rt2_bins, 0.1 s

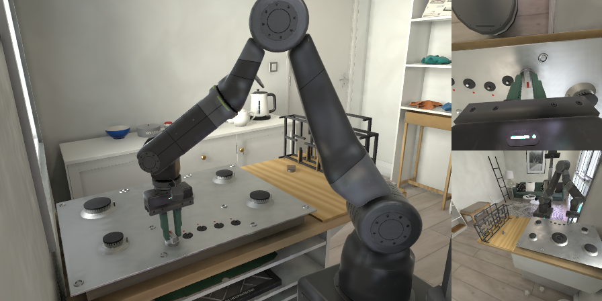R 360 369 78, 0 0 -100, -10 100 0, 20. Base. Camera -372 528 519, 88 -38 -30, -40 -91 -4

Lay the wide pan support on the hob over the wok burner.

0 128 127 133 128 128 128 209 128 128 128
